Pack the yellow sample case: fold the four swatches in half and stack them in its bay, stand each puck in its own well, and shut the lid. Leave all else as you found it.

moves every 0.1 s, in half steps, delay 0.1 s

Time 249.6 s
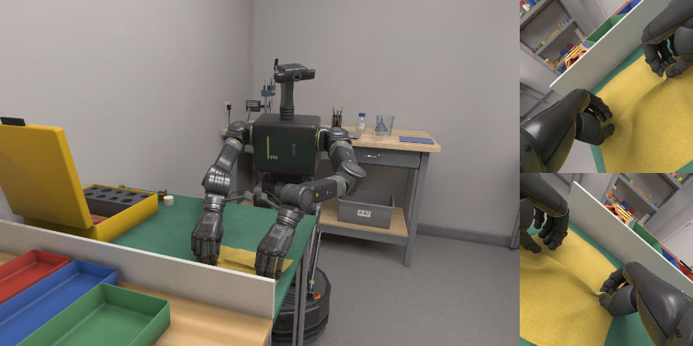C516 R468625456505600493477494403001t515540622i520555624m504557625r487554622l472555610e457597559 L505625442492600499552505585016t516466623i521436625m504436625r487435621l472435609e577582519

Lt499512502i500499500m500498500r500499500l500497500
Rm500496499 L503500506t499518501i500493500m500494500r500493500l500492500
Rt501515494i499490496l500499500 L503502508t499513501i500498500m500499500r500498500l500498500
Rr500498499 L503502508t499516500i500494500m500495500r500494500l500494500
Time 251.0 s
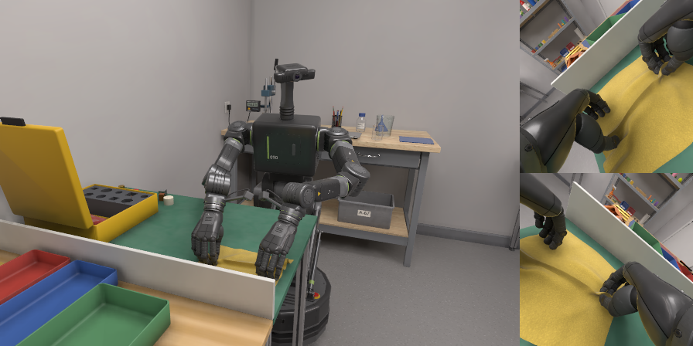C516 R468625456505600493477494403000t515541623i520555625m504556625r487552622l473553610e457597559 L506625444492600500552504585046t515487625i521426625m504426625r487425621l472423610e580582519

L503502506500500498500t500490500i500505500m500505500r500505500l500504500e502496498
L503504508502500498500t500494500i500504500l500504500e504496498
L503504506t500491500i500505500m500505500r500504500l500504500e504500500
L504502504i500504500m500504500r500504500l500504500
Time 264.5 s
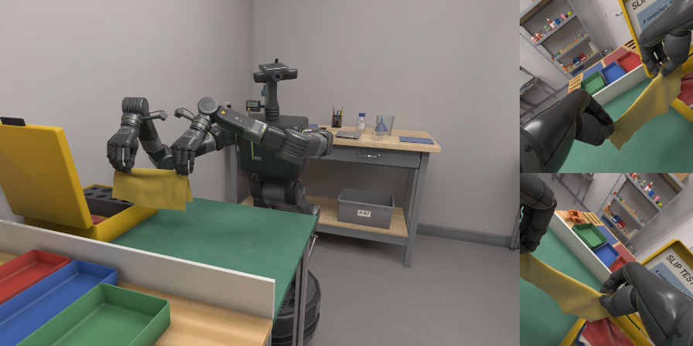C516 R382571503499599489489489401000t515541623i520555625m504556624r487551621l473553610e387583587 L423571499483598495539512591000t514465624i517452625m503455624r487453622l472451610e509552508

L503494506 B540458437
B535463444
B527472457
B519482471
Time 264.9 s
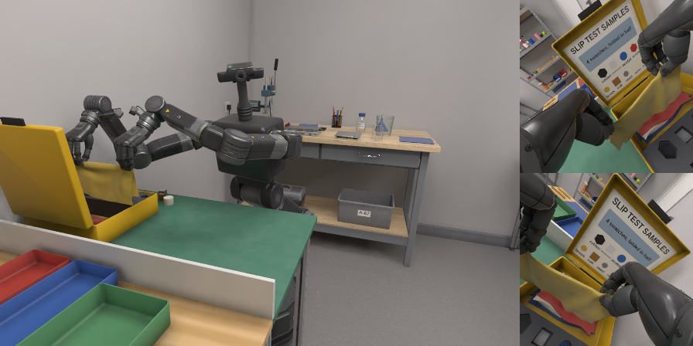C516 R340571523497599489472488405000t515541623i520555625m504556624r487551621l473553610e362583602 L380571511483598497555512583000t514465624i517452625m503455624r487453622l472451610e470552505

B509492487
hold
hold
hold
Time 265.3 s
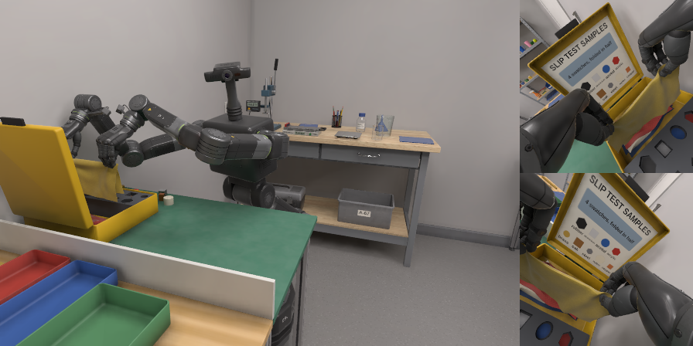C516 R334571527496599489469488406000t515541623i520555625m504556624r487551621l473553610e359583604 L373570514482598498557512581000t514465624i517452625m503455625r487453622l472451610e465552504

hold
hold
hold
hold
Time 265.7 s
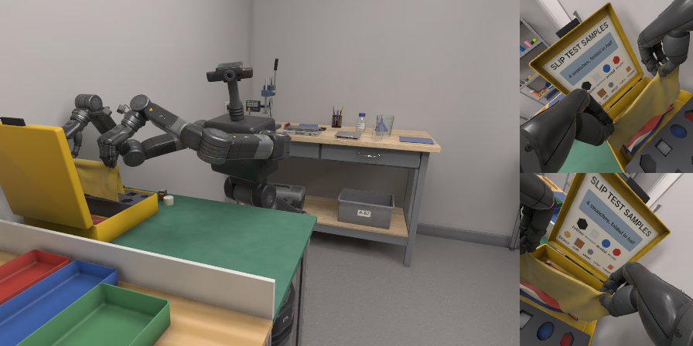C516 R333571527497599489468488406000t515541623i520555625m504556624r487551621l473553610e359583604 L372571514483598498558512581000t514465624i517452625m503455625r487453622l472451610e464552505

hold
L504498500
R502498500
hold
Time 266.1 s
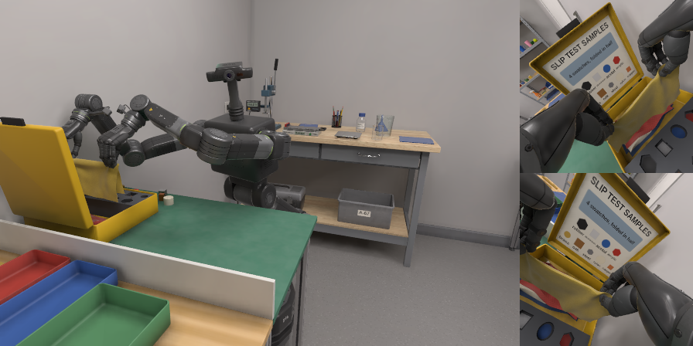C516 R333571527496599489469488406000t515541623i520555625m504556624r487551621l473553610e359583604 L372571514482598498557512581000t514465624i517452625m503455625r487453622l472451610e464552505

R502504500 L504504500
R504512500502500500500 L504510500
R504520500 L506518499502500500500
R506522501 L506520501
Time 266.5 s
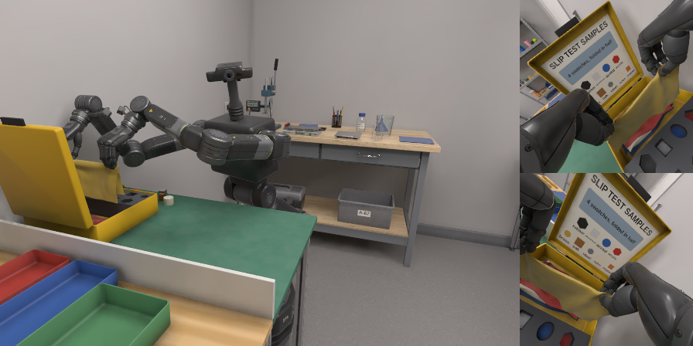C516 R333574527497599490469489406000t515541623i520555625m504556624r487551621l473553610e359584605 L372573514482598498557512581000t514465624i517452625m503455625r487453622l472451610e464554504

R506524503502500500500 L506522501502502498500
R506524503 L506522503502502498500
R504524502502500498500 L506524501
R506526503 L506524503502500500500
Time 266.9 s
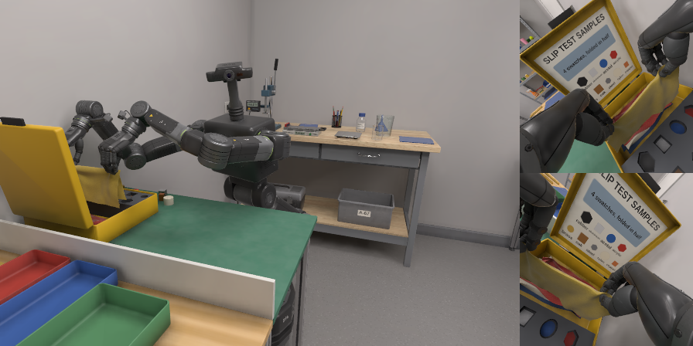C516 R334578527497599491469490406000t515541623i520555625m504556624r487551621l473553610e359588606 L373578515483599500558510581000t514465624i517452625m503455625r487453622l472451610e465557503

R505528507 L508524505502500498500
R507526511502500500500 L507526511502500498500
R507526515 L509524515
R508526517502500500500 L510522519502500500500
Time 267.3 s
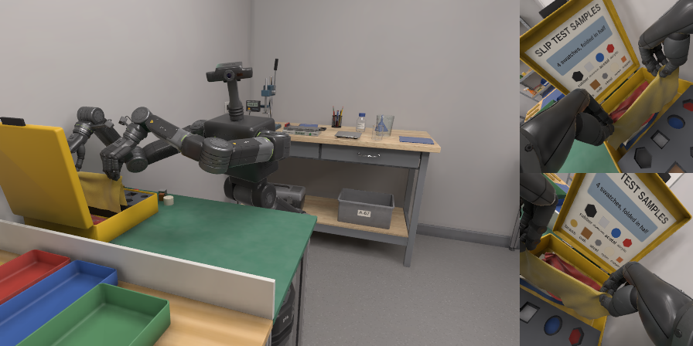C516 R335585529498600492469492405000t515541623i520555625m504556624r487551621l473553610e360592609 L374584516484599501558508581000t514465624i517452625m503455625r487453622l472451610e465561503

R505526507 L507522507
R499524490 L499524490500500500500
R494522477498500502500 L494522475498500502500
R493524473496500502500 L493522469496500502500
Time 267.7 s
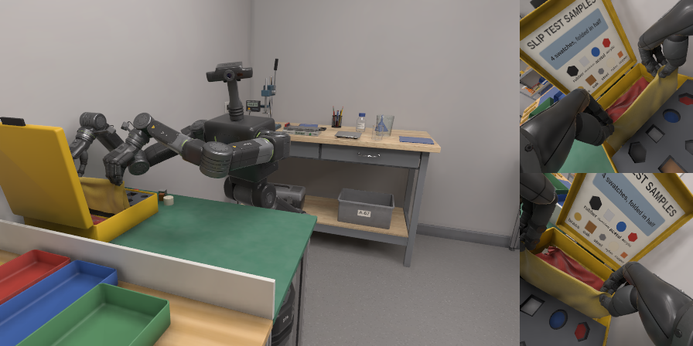C516 R335590529497600492469492405000t515541623i520555625m504556624r487551621l473553610e361596610 L374588516484599501558508581000t514465624i517452625m503455625r487453622l472451610e466564502

R495524473496500502500 L493524469496500504500e509508493
R495524473494500501500 L495524473496500504500
R494524475494500503500 L496522476496500504500
R494524475494500503500 L494522475496500504500
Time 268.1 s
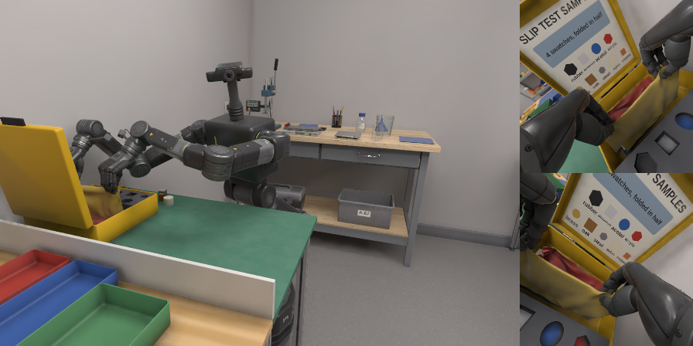C516 R333596523497599489469488406000t515541623i520555625m504556624r487551621l473553610e363598609 L372594510482598499558512581000t514465624i517452625m503455625r487453622l472451610e467566501

R494524475494500503500 L495522473493498505500
R494524475492500503500 L494524475493498505500
R494524475492500503500 L494524477493498505500
R494524477494502501500 L494522477493500505500
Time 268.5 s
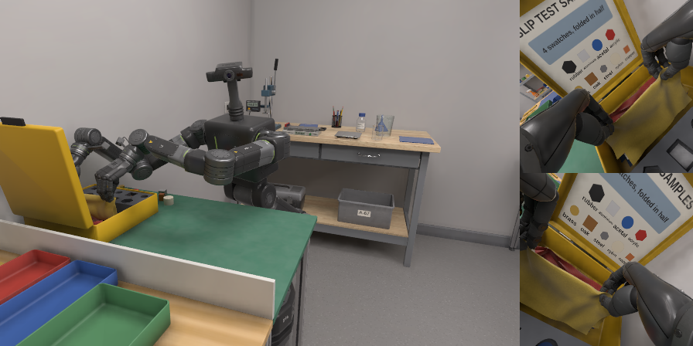C516 R331601518495599484469483406000t515541623i520555625m504556624r487551621l473553610e364601608 L370599505479598494557517581000t514465624i517452625m503455625r487453622l472451610e468569500

R494522477494502501500 L496522478493500505500
R494520477492500503500 L496520478493498505500
R494520477491500505500 L496518478493498505500
R496520479492500503500 L496520479493500505500
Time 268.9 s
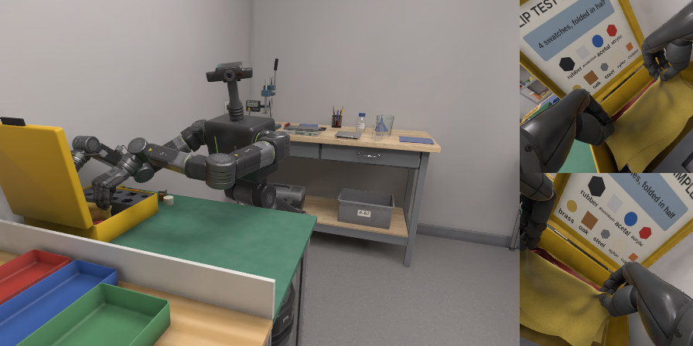C516 R329606513493598479469478408000t515541622i520555625m504556624r487551621l473553610e366604607 L368604500476597490555522580000t514465624i517452625m503455625r487453622l472451610e469572500

R496518481492500503500 L498520482495500506500
R496516481492500503500 L498518482493498505500
R496516481492500503500 L498514484493498505500
R498516484494500503500 L497514486494500503500
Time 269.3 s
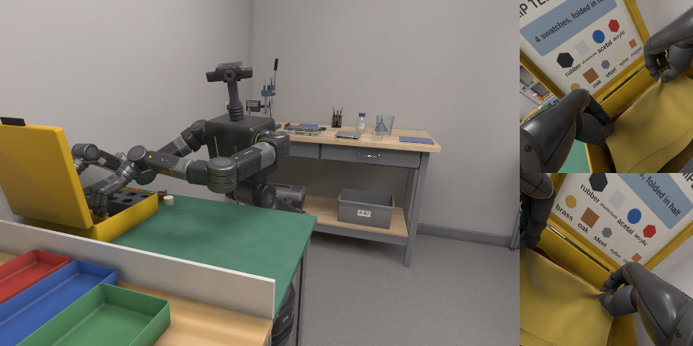C516 R328611508491596473470471409000t515541622i520555625m504556624r487551621l473553610e368606606 L367609495472595485554528579000t514465624i517452625m503455625r487453622l472451610e470575500

R497514486494500503500 L497514486496500504500
R499512488494500501500 L499512486496498504500
R499506492496500502500 L501508490
R500500496 L502502496498500502500
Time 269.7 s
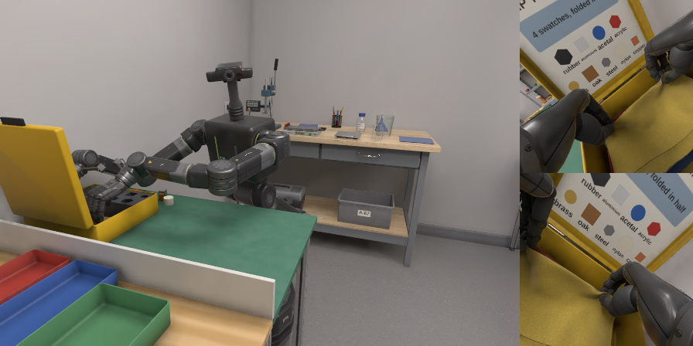C516 R327614505490595469470468410000t515541622i520555625m504556624r487551621l473553610e369608606 L366611492471594482553532579000t514465624i517452625m503455625r487453622l472451610e470577500

hold
hold
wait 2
R504496500
R504496498
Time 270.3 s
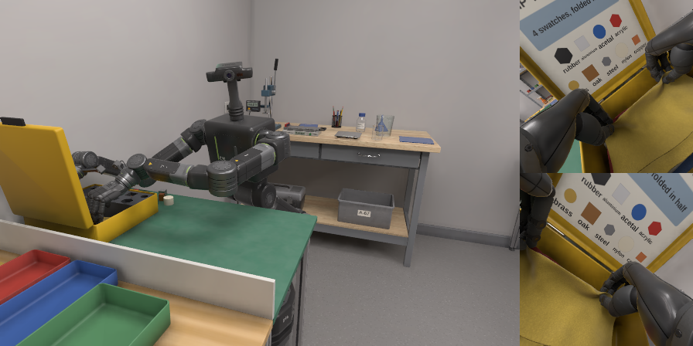C516 R327614505490595469470467410000t515541622i520555625m504556624r487551621l473553610e370608606 L366612492470594482553532579000t514465624i517452625m503455625r487453622l472451610e471577500

hold
hold
hold
R504494502t502514495i500490497 L502494502m501503498e498492500
R504490502t501509497i500494498m501499499r500502500l500502500 L504490502t502486496i502508497m501500499r500497500l500498500
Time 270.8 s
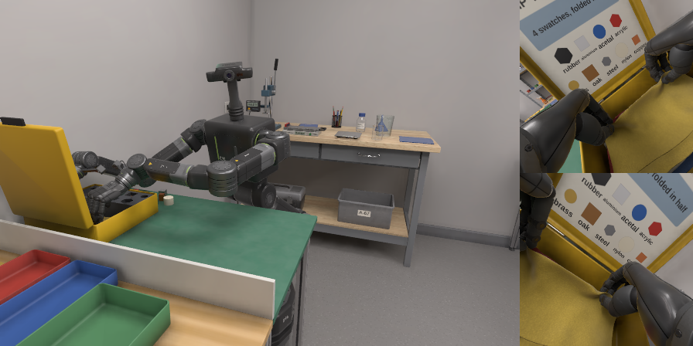C516 R327614505490595469470468410000t515541623i520555625m504556624r487551621l473553610e370607605 L366612492470594482553532579000t514465624i517452625m503455625r487453622l472451610e471577499

R504484504t500495501i501504500m500506501r500509500l499509500 L504484502t501496499i503495500m501491500r500493499l499491500
R504478504t500494502m500504501l500506500 L504478504t501497501i502492502m501491501r500492500l500494500
R505468507504500498500t500487502i500510500m500509501r500512500l500511500 L503468506502500498500t500503501i502487501m501485501r500491499l500487500
R507460511508500497500t500493501i500504500m500502500r500504500l501504500 L507460513506502497500t500502501i502491500m500493501r500494500l501495500
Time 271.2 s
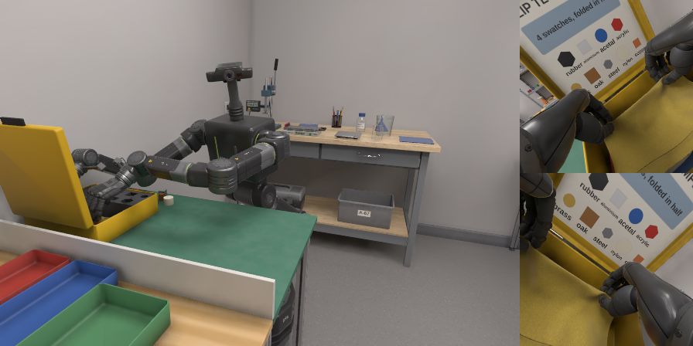C516 R327609506490595471470469410015t515532625i521562625m504563625r487562621l472563610e369606605 L366607493471594483553531579007t515464624i520442626m504442625r487444621l472440610e470575499

R510450519513500495500t500492500i500507500m500506500r500507500l501508500 L512450517511502493500t500507500i501492499m500492500r500491500l500492500
R517446526517500496500t500498500i500501500m500501500r500501500l500503500 L518446524515502489500t500501500i500499500m500499500r500497501l500499500
R527442535519500494500t500493500i500506500m500507500r500507500l500507500 L524442537515502488500t500506500i500496500m500495500r500493501l500494500e496462500
R534442544519500494500t500489500i500510500m500510500r500510500l500511500 L532444545515504488500t500510500i500491500m500491500r500490500l501491500e500462498
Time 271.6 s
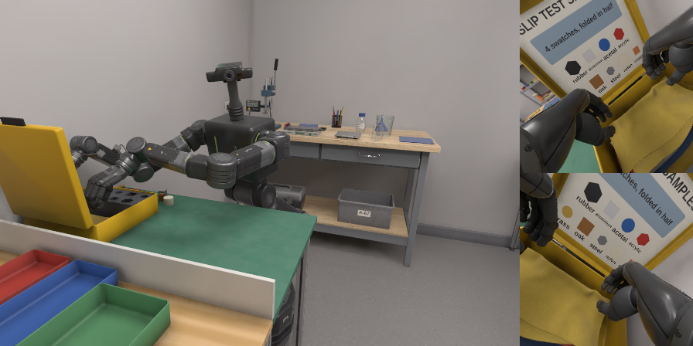C516 R330600511493598480469479407023t515528624i521566625m504566625r487566621l473568610e365599604 L369598499477597491556521580015t515468625i521438626m504438625r487438622l472436610e470568499

R537446550517500494500t500487500i500513500m500513500r500512500l500512500 L537446550513502489500t500515500i500486500m500485500r500486500l501488500
R539446552515500495500m500509500r500509500l500509499 L541448552513502491500t500514500i500486500m500486500r500489500l500487500
R539450552510500497500 L539458552509502493500r500491500l500491499
R536450544506500499500 L536470544506500497500
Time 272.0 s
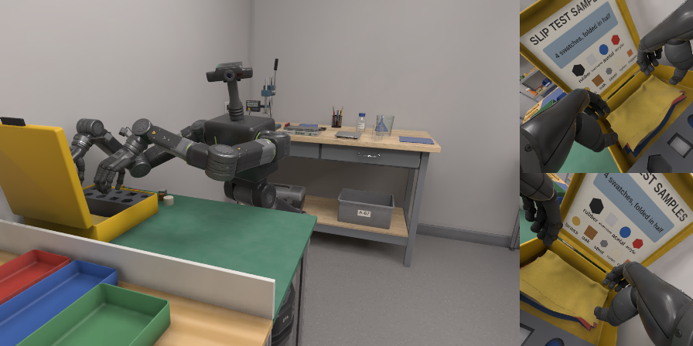C516 R338590522496599490468489406048t515516624i521578625m504578625r487578621l473580609e362595606 L377588509483598500558510581046t515483625i521422626m504422625r487424622l473421610e470563498

R521468526504500498500 L521484528502500498500i500499500
R511486509 Ll500499500
R504498500 L502498500
hold
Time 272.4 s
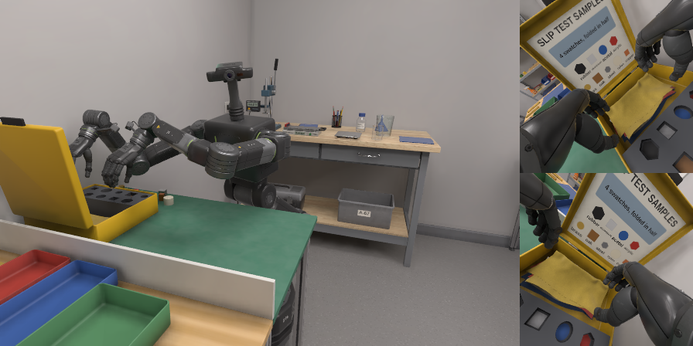C516 R340586525497600492468491406048t515515624i521578625m504579625r487579621l473581609e362594606 L379586513484599501558509581049t515485625i521421626m504421625r487421622l473419609e470562498

hold
Li500499500
Lt500506501i500492502m500496501r500506498l500501500
Lt500516501i501482501m501487501r501523488l502516498
Lt500523499i502480499m502478500r502538464l506537482
Lt500521497i502482497m502477499r502532455l506540460
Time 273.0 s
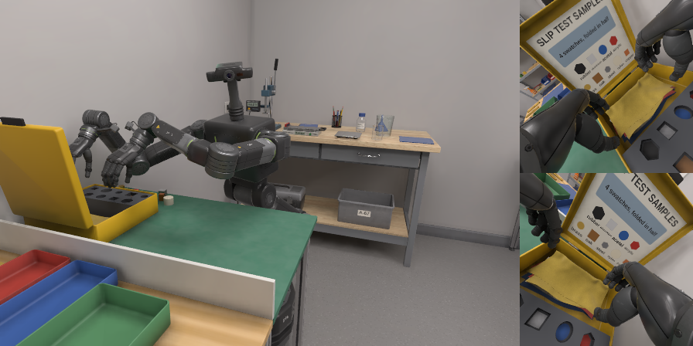C516 R340586525497600492468491406048t515515624i521578625m504579625r487579621l473581609e362594606 L379586513484599501558509581077t515500626i522405627m505409627r488445608l476437606e470562498

Lr501515460l503524456
Ll501506472
Lr501499492l500499488
Lr501499497
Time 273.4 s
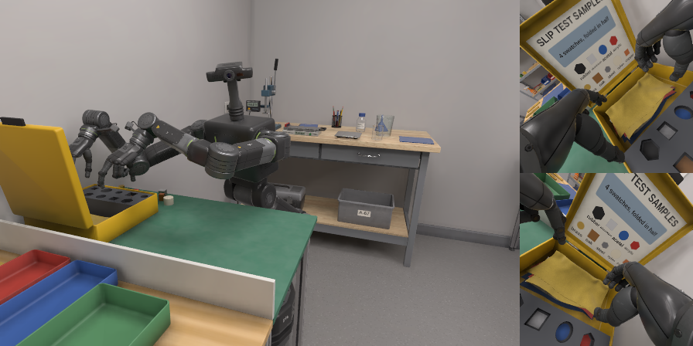C516 R340586525497600492468491406048t515515624i521578625m504579625r487579621l473581609e362594606 L379586513484599501558509581096t515512623i523395624m506394625r489460569l478462563e471562498

Ll500499497
hold
hold
hold
Ll501500500
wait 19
B499502496
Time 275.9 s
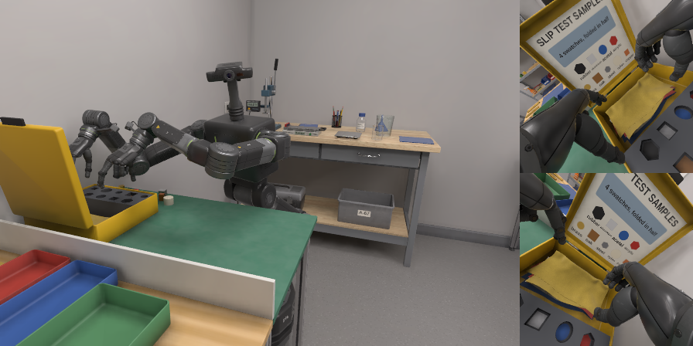C516 R340586525497600492468491406048t515515624i521578625m504579625r487579621l473581609e362594606 L379586513484599501558509581096t515512623i523395624m506394625r490459567l479461560e471562498

B496510483
B492520465
B488529449
B487533444
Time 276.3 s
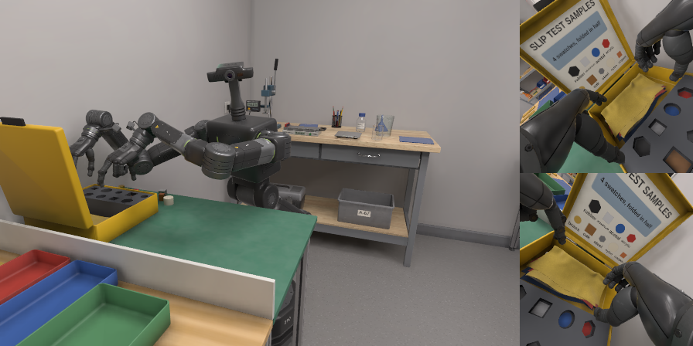C516 R340586536497600492460491409048t515515624i521578625m504579625r487579621l473581609e369594615 L378586520484599502565509575096t515512623i523395624m506394625r490459567l479461560e468562497

B487531447
B490524459
B495512478
hold
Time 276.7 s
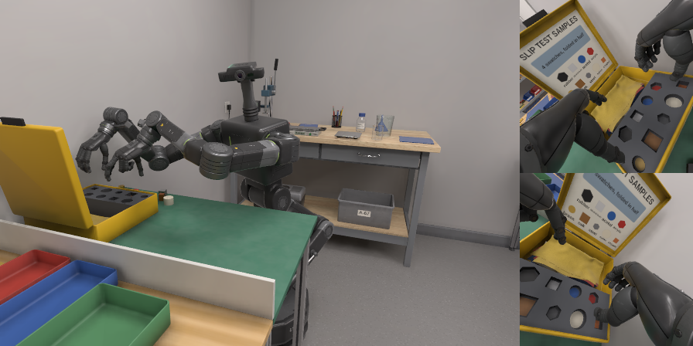C516 R344586550495600492449491414048t515515624i521578625m504579625r487579621l473581609e381594625 L379586530484599504574509567096t515512623i523395624m506394625r490459567l479461560e465562497

hold
hold
hold
hold
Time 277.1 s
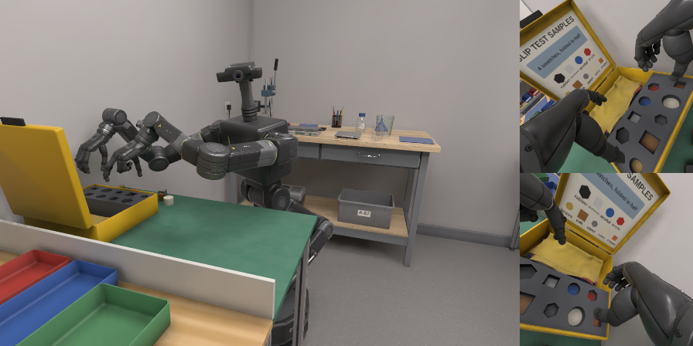C516 R342586550496600492449491414048t515515624i521578625m504579625r487579621l473581609e380594625 L378586530484599504574509567096t515512623i523395624m506394625r490459567l479461560e464562497

hold
hold
hold
hold
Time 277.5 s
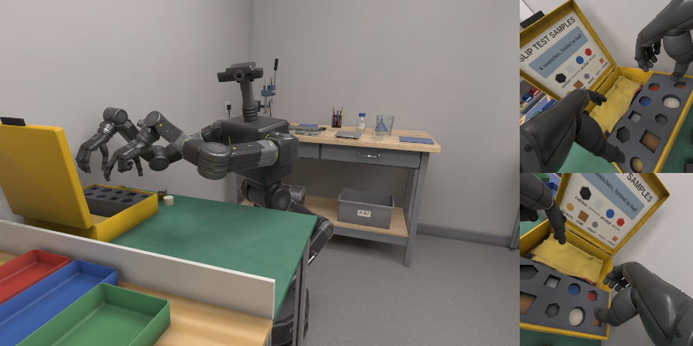C516 R342586550496600492449491414048t515515624i521578625m504579625r487579621l473581609e380594625 L378586530484599504574509567096t515512623i523395624m506394625r490459567l479461560e464562497

hold
hold
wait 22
R511496511498498500500 L506500499t500498501i500501501m500502500
R522494524 L510502497500500498500t500496502i500503501m500504500
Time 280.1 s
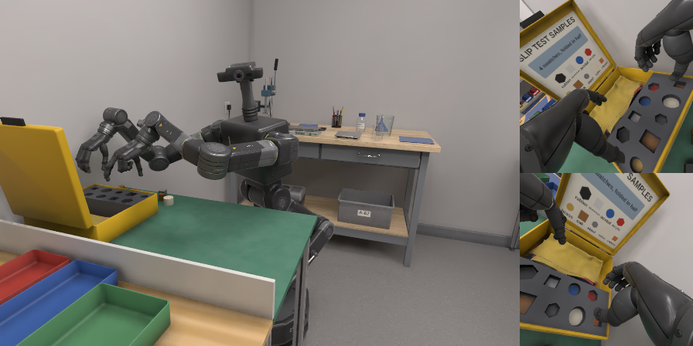C516 R343586551496600492450491414048t515515624i521578625m504579625r487579621l473581609e380594626 L378586530484599504574509567096t515512623i524394624m506394625r490459567l479461560e465562497

R529492535496496500500 L513504495498502496500
R530490537496496502500 L513504495t500495501i500502500
R532492541496496502500 L515506493498502498500t500498501i500499500
R536490544496494500500 L515508491498502496500t500493502i500501500m500504500r500500498l500500499
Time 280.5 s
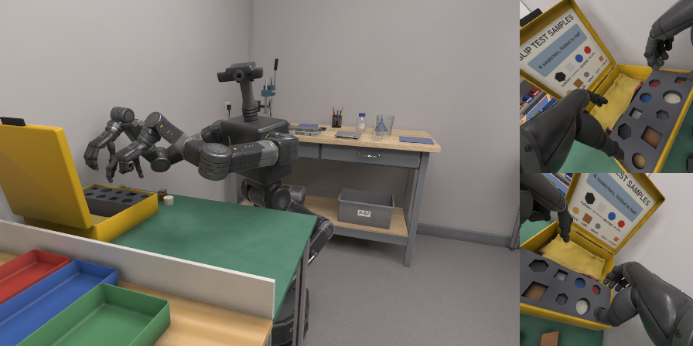C516 R349585559495599489452488413048t515515624i521578625m504579625r487579621l473581609e381598632 L380588529486599503575508566093t515507624i523401626m506398625r490459567l479461560e466563496

R537490546496494500500 L515508491t500496500i501500499m500505500r500500499
R539490550496494500500e503512549 L517508494498502496500i501502499m500505500
R541490552494494499500e504506561 L519508494498502496500i501503498m500505500
R543490553494494499500e502496575 L519508494499502494500t500498499i500503498m500505500l500500501
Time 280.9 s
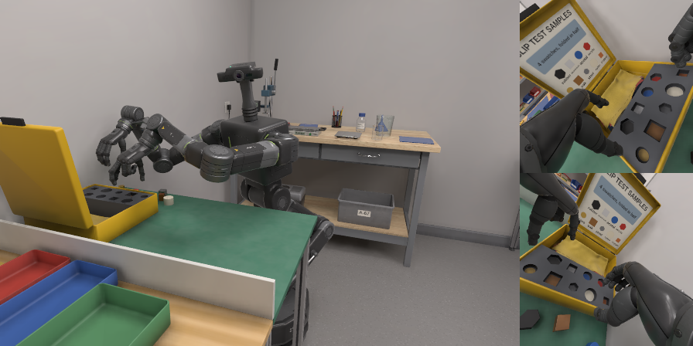C516 R357583570496599484456484412048t515515624i521578625m504579625r487579621l473581609e382601643 L384590528490599502576506565082t515503624i524407627m506404625r490459566l479461559e467564494

R543488553494494499500e507498569 L517508492499502494500t500496500m500505500
R543490555494494497500e510504561 L517508492499502494500t500495500i500500499m500505500
R543490553494494497500e513496570 L517508492498502496500t500495500i500504500m500505500
R543490553496494500500e515492574 L517508492500502496500t500495500m500505500
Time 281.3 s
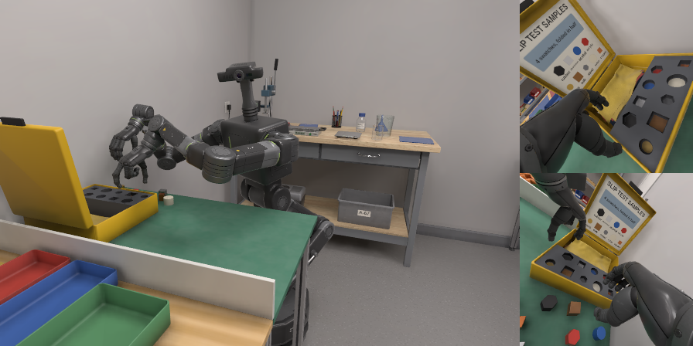C516 R365582579497598480459481411048t515515624i521578625m504579625r487579621l473581609e384600657 L387592526494600501577504564074t515498624i524409626m506410625r490459566l479461560e469564493

R541488552496494500500 L517506492500502496500t500495500i500504500m500505500
R539490550494494499500 L517508494498502496500t500495500i500504500m500505500
R537492548494494499500 L517508494498502496500t500495500i500504500m500505500
R538492544496494500500 L515506493498502496500t500495500i500504500m500505500
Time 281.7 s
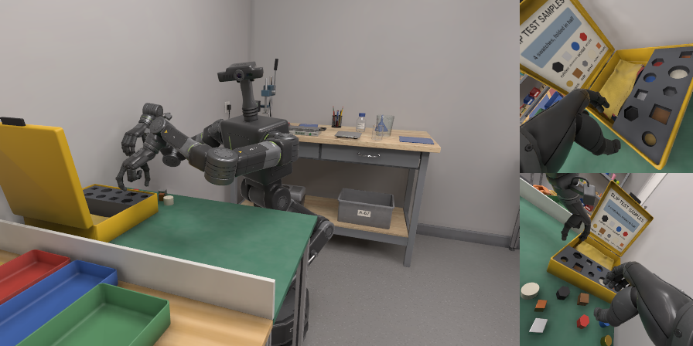C516 R372580590498597476463477410048t515515624i521578625m504579625r487579621l473581609e388601669 L390594525497600501578502563062t515492624i524415626m506416625r490459566l479461560e471565491

R534492542496494500500 L515506493498502496500t500496500i500504500m500505500
R532492539 L513506493498502496500t500496500i500504500m500505500
R529492535498496500500 L513506495t500496500i500505500
R525492529498496500500e516506522 L511502495500502498500t500501500i500501500m501500500
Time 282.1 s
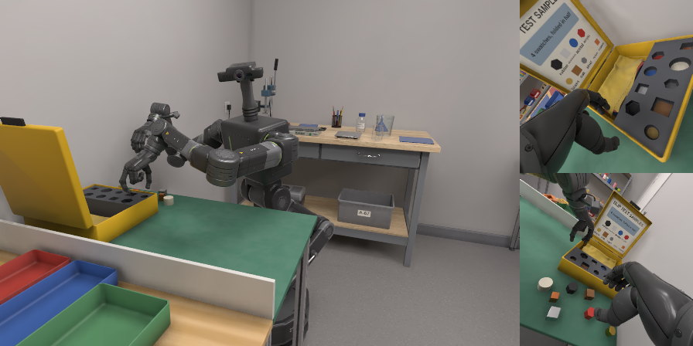C516 R379579598498596474466475410048t515515624i521578625m504579625r487579621l473581609e392603674 L392595524499600500579501562052t515487624i524420626m506422625r490459566l479461560e472566490

R516496518e510502519 L508502497t500494500i500503500m500503500l500500499
Re505498511 Lt500498500m500501500l500501500
R502498500 Lt500495500i500503500m500503500
Lt500500499i500501500m500499500
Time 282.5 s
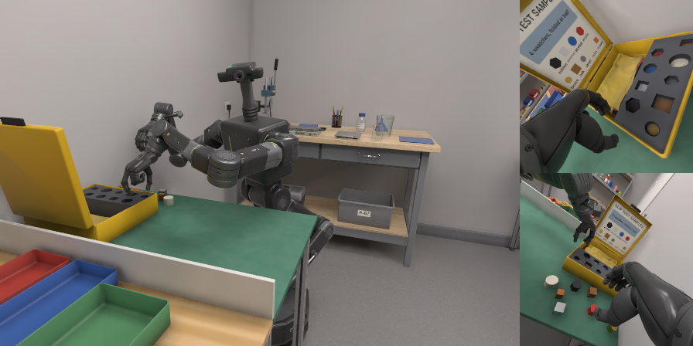C516 R380579600499596473467474409048t515515624i521578625m504579625r487579621l473581609e393603677 L393596523500600500579500561045t515483624i524423626m506424625r490459566l479461560e473566489

Lt500501500
Lt500501500
B500500499
B500500492
B500499479
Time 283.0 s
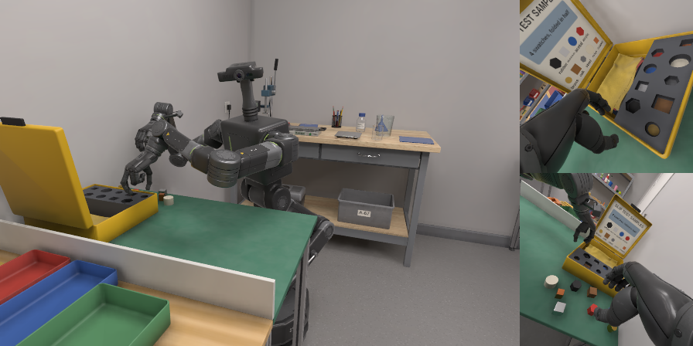C516 R380579601499596473466474409048t515515624i521578625m504579625r487579621l473581609e394603678 L392596524500600500580500561047t515484624i524423626m506422625r490459566l479461560e472566490

B501499463
B501499450
B501499438
B501498431
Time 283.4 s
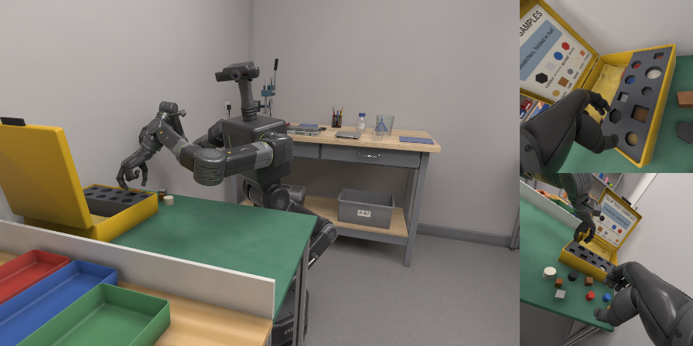C516 R380579618495596474454474415048t515515624i521578625m504579625r487579621l473581609e404603692 L381596540500600500587500549047t515484624i524423626m506422625r490459566l479461560e456566495

B502498426
B501498425
B501499428
B501499434
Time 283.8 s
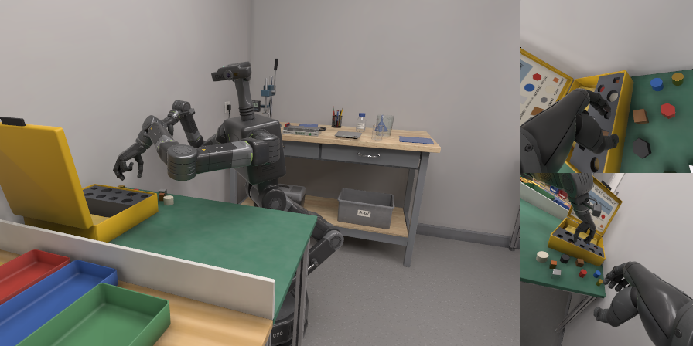C516 R384579644490596475437474427048t515515624i521578625m504579625r487579621l473581609e424603711 L369596568500600500596500529047t515484624i524423626m506422625r490459566l479461560e432566508

B501499445
B501499457
B501499471
B500500486
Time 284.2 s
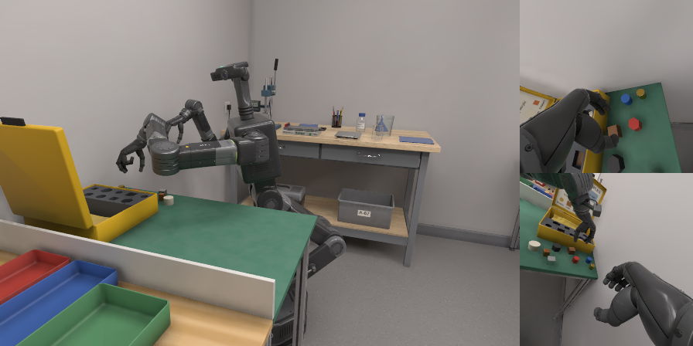C516 R390579659486596477428474436048t515515624i521578625m504579625r487579621l473581609e438603720 L365596586500600500599500516047t515484624i524423626m506422625r490459566l479461560e419566518

hold
hold
hold
hold
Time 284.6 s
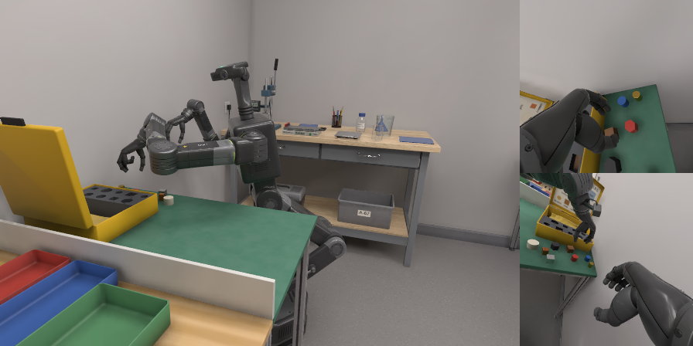C516 R391579660486596477427474436048t515515624i521578625m504579625r487579621l473581609e439603721 L365596586500600500599500516047t515484624i524423626m506422625r490459566l479461560e419566518

hold
hold
hold
L500508500
L498518502
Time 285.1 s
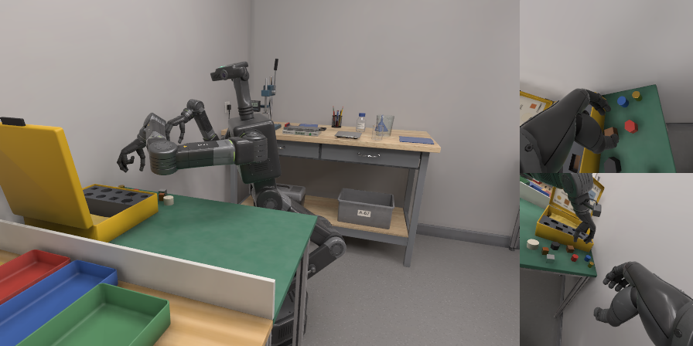C516 R391579660486596477427474436048t515515624i521578625m504579625r487579621l473581609e439603721 L364597586500600500599500516047t515484624i524423626m506422625r490459566l479461560e419566518

L498528504
L496532504500498500500
L496536504
L498538504t500499500m500501500
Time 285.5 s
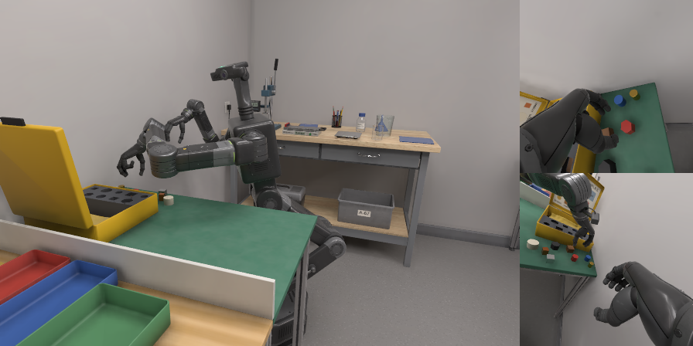C516 R391579660486596477427474436048t515515624i521578625m504579625r487579621l473581609e439603721 L363604587500600500599500517047t515484624i524423626m506422625r490459566l479461560e419570519

L498538504
L498540504i500501500
L498538502
L502540500
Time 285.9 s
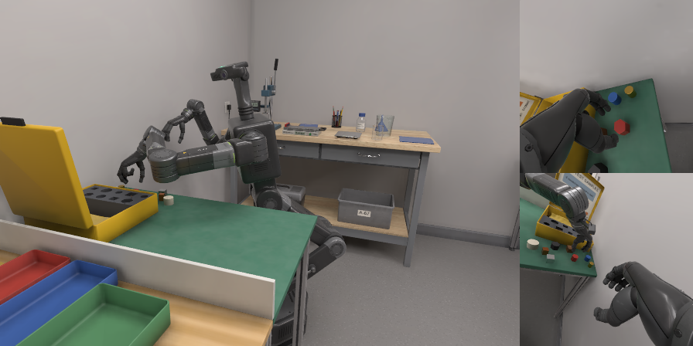C516 R391579660486596477427474436048t515515624i521578625m504579625r487579621l473581609e439603721 L362612588500600500599500517045t515484624i524423626m506423625r490459566l479461560e419575520

L502538498e502514500
L502534498t500499500
L502528498
L502524498
